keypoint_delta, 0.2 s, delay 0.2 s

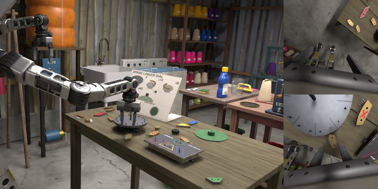R -43 459 1315, -1 100 0, 99 1 -14, 49. L -542 184 1543, 0 100 0, 89 0 -45, 110. Base. Camera 534, 1 22 97, 100 -6 0

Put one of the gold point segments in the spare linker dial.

R506517496502500496503499503 L500500500
